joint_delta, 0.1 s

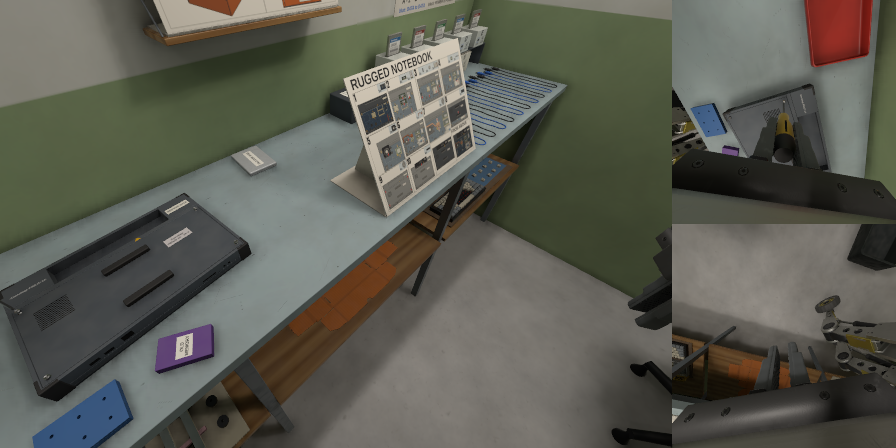R joints 79 102 -81 130 -89 87 -44, 270 -399 977, 0 0 -100, -95 31 0, 13. L joints 109 93 -99 101 -89 100 116, 336 500 1028, 0 0 -100, 95 30 0, 21. Torso joints 434. Base. Camera 120 -2 1307, 69 -2 -72, -3 -100 0

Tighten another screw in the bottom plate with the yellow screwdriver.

L494502496502498490499479 B500500500
